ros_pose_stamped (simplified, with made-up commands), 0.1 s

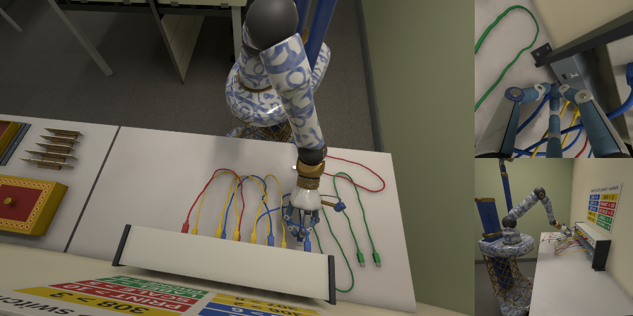R 487 419 884, 71 37 -60, 67 -63 40, 5, tips 0 -14 146, 2 1 143, -13 9 145. Base. Camera 629 330 1566, -32 -28 -90, -56 83 -5
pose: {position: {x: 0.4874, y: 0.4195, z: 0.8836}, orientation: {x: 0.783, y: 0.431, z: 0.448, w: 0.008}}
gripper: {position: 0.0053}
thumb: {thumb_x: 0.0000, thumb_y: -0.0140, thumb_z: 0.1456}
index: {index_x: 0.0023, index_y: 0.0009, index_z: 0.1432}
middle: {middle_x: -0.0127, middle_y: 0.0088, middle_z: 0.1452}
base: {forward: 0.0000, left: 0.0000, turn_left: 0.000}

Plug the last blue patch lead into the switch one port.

pose: {position: {x: 0.4918, y: 0.4199, z: 0.8837}, orientation: {x: 0.776, y: 0.427, z: 0.464, w: 0.006}}
gripper: {position: 0.0000}
thumb: {thumb_x: 0.0000, thumb_y: -0.0058, thumb_z: 0.1419}
index: {index_x: -0.0045, index_y: -0.0030, index_z: 0.1384}
middle: {middle_x: -0.0022, middle_y: 0.0015, middle_z: 0.1390}
base: {forward: 0.0001, left: 0.0001, turn_left: 0.000}
